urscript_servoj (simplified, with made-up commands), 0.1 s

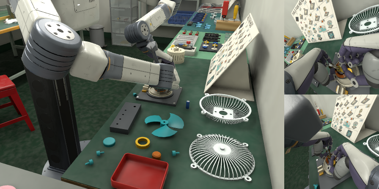R joints 64 42 -98 93 140 -36 -26, 425 -22 70, -60 51 -62, 64 77 1, 0, tips 20 38 105, 20 50 106, 6 44 71, -10 41 63, -22 39 57. L joints 72 13 -105 110 44 -109 142, 430 32 60, 0 0 -100, -75 -67 0, 8, tips 17 -31 107, 18 -63 108, 6 -44 74, -10 -40 66, -22 -39 59. Torso joints 730. Base. Camera 628 -820 459, -28 83 -48, 95 32 0
right: servoj([1.1128, 0.7366, -1.7035, 1.6164, 2.4429, -0.6247, -0.4538])
right: rq_move(255)
right: set_thumb([0.020, 0.038, 0.105])
right: set_index([0.020, 0.050, 0.106])
right: set_middle([0.006, 0.044, 0.071])
right: set_ring([-0.010, 0.041, 0.063])
right: set_little([-0.022, 0.039, 0.057])
left: servoj([1.2615, 0.2312, -1.8340, 1.9249, 0.7746, -1.8948, 2.4764])
left: rq_move(235)
left: set_thumb([0.017, -0.031, 0.107])
left: set_index([0.018, -0.063, 0.108])
left: set_middle([0.006, -0.044, 0.074])
left: set_ring([-0.010, -0.040, 0.066])
left: set_little([-0.022, -0.039, 0.059])
set_torso([0.730])
set_base([0.000, 0.000, 0.0000])

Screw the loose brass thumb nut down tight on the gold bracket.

right: servoj([1.0969, 0.7322, -1.7033, 1.5991, 2.4447, -0.6286, -0.4671])
right: set_thumb([0.018, 0.040, 0.105])
right: set_index([0.019, 0.049, 0.106])
right: set_little([-0.021, 0.040, 0.057])
left: servoj([1.2635, 0.2338, -1.8367, 1.9252, 0.7707, -1.8878, 2.4680])
left: rq_move(245)
left: set_thumb([0.017, -0.032, 0.107])
left: set_index([0.018, -0.058, 0.108])
left: set_ring([-0.010, -0.040, 0.065])
left: set_little([-0.021, -0.039, 0.058])
set_base([0.000, 0.000, -0.0001])
